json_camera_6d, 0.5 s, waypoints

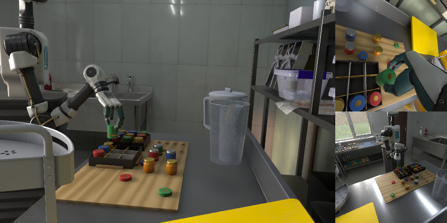R -221 53 1169, -4 98 19, 77 15 -62, 39, tips 13 18 124, 24 71 125, 6 72 125, -11 43 56, -22 42 51. Base. Camera 1253, 3 -98 -18
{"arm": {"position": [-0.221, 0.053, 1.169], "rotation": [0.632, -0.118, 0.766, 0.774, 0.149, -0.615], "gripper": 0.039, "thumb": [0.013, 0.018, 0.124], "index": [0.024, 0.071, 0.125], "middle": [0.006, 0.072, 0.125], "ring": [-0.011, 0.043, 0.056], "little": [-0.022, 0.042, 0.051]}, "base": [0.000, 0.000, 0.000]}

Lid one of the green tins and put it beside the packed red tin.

{"arm": {"position": [-0.224, 0.117, 1.180], "rotation": [0.631, -0.118, 0.766, 0.774, 0.148, -0.615], "gripper": 0.024, "thumb": [0.014, 0.037, 0.121], "index": [0.023, 0.062, 0.123], "middle": [0.006, 0.062, 0.122], "ring": [-0.010, 0.043, 0.056], "little": [-0.022, 0.042, 0.051]}, "base": [0.000, 0.000, 0.000]}
